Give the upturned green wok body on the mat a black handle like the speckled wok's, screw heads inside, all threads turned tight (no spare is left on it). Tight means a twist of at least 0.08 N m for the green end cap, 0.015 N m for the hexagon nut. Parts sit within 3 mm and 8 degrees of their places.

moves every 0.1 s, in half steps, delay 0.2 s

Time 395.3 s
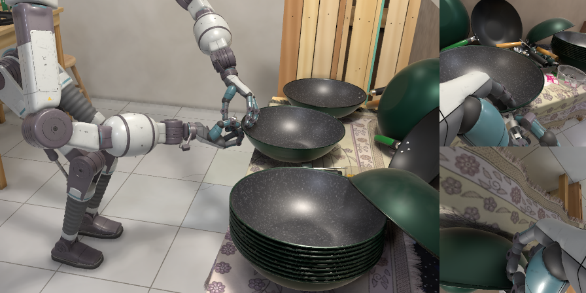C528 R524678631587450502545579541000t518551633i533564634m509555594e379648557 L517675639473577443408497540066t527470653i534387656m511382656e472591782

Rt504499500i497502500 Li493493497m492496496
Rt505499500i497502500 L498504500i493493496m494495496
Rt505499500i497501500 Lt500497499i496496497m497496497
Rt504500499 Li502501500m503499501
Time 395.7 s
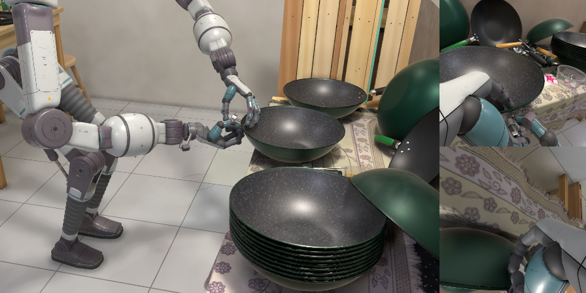C528 R524678631587450502545579541000t521550633i529566635m509556595e379648557 L517676639472577443408496540067t527467653i526381653m501377652e472591782

Rt502497500i499503501 Li505504503m506502503
Rt501495501i499505501 Lt500498500i505505503m505503503
Rt500493501i499507501 Lt500497500
Rt498495500i500505500 Lt501496499i503506501m501502500
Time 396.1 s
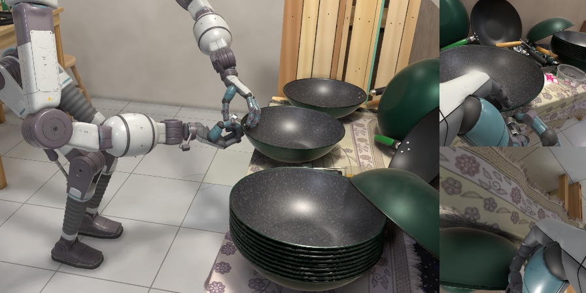C528 R524678631587450502545579541000t525547633i527569635m509556595e379648557 L517676639472577443408496540064t527465652i528383654m505377654e472591782

Rt495498500i505502500 Lt501496499i503507501m501503501
Rt491503500i509498500 Li503508501m501504501
Rt490506500i510495500 Lt500497500i501508501
Rt493506500i506495500 Li498507501m500503501
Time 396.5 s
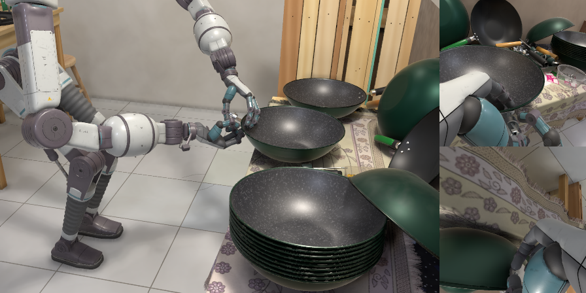C528 R524678631587450502545580541001t522543633i530573635m509556595e379648557 L517676639472577443408496540060t528462652i532385655m506379654e472591782

Rt498505500i501495500 Li495504500m499502501
Rt503505499i497496500 Li493501499m498501500
Rt505505499i496495499 Lt501497499i493498498m498499499
Rt504503499 Lt501496499i494496498m499498498
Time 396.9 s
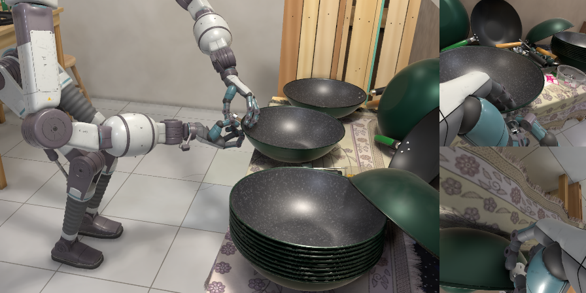C528 R524678631587450502545579541000t514550633i536566635m509556595e379648557 L517675639473577443408497540056t528460652i529388655m506380655e472591782

Rt503501500i498499500m500500501 Li498495499m500497498
Rt503500499i498501500 Li504496500m501498498
Rt503500499i497502500 Li507499502m502499500
Rt504499499i497502500 Li507502502m502501501
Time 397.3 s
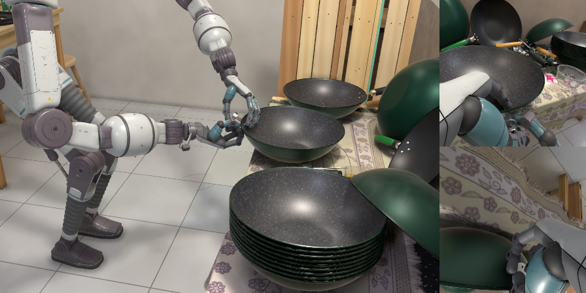C528 R524678631587450502545579541000t518551633i533563634m509556595e379648557 L517676640472577443408496540058t528458652i525382653m505377653e472591782

Rt504499499i497502500 Li502503501m501502502
Rt505499500i497502500 Li499503500m500502501
Rt505500500 Lm499502501
Rt504500500 Lm498502501
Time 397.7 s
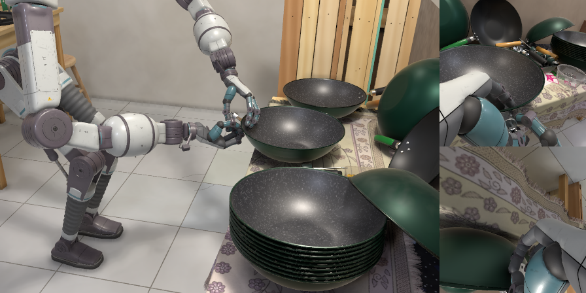C528 R524678631587450502545579541000t521550632i529566634m509556595e379648557 L517676639472577443408496540056t528457652i531384655m507378654e472591782

Rt501496501i499503501 Li499502500m498503501
Rt500493501i499506501 Li499503500m498504500
Ri499507501
Rt496496500i503505501 Lm500504499
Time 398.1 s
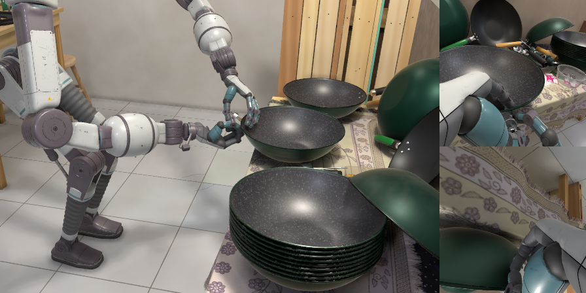C528 R524678631587450502545579541000t525546633i527569635m509556595e379648557 L517675639472577443408496540055t528457652i529385655m505379655e472591782

Rt492501500i507501501 Lm502503499
Rt489504500i509497501 Li501501500m503502499
Rt491506500i508495500 Li501500500m503502500
Rt496506500i503495500 Li501499500m502501501
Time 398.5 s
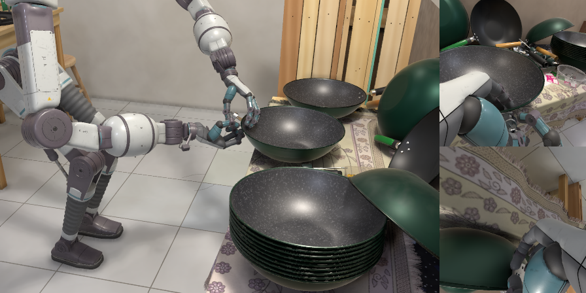C528 R524678631587450502545580541000t517544633i534571635m509556595e379648557 L517676639472577443408497540054t528458652i529386655m506380654e472591782

Rt502506499i499495499 Li501499500m501500501
Rt505505499i496495499 Li500499500m498499502
Ri496496499 Lm496498502
Rt503501500 Li499500500m494498501
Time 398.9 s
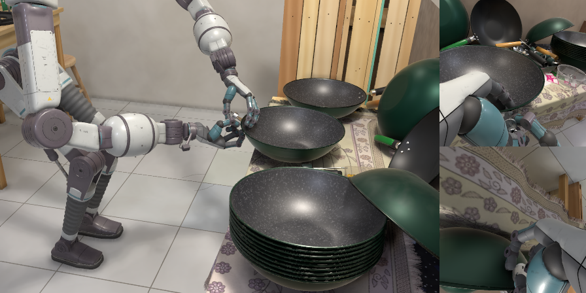C528 R524678631587450502545579541000t515551633i535565635m509556595e379648557 L517676639472577443408496540055t528457652i531385654m508379655e472591782

Rt502500500i498500500 Lm494499500
Rt503499500i498501500 Lm497502498
Rt504498500i498502500 Lm501501498
Rt504498500i497502500 Lm505501498
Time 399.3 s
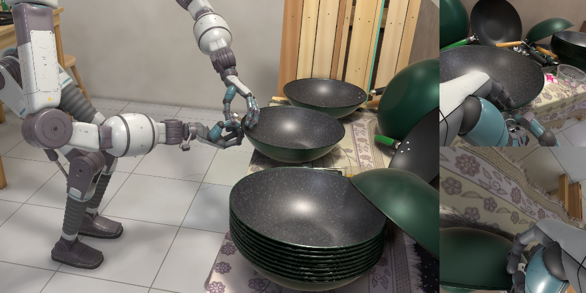C528 R524678631587450502545579541000t518552633i532564635m509556595e379648557 L517676639472577443408496540056t528457652i530385654m501377655e472591782

Rt505498500i497502500 Lm508503498
Ri497501500 Lm507504499
Rt504500499 Lm502502501
Rt502497500i499503500 Li500501500m498500502
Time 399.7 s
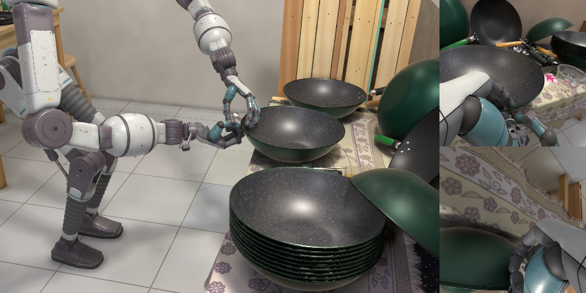C528 R524678631587450502545579541000t523549633i528567635m509556595e379648557 L517676639472577443408496540054t528457651i530385654m509380653e472591782

Rt501495500i499506500 Lm496499502
Rt500493500i499507500 Li500502501
Rt497495500i501504500 Lm497499500
Rt493499500i505501500 Lm497500500
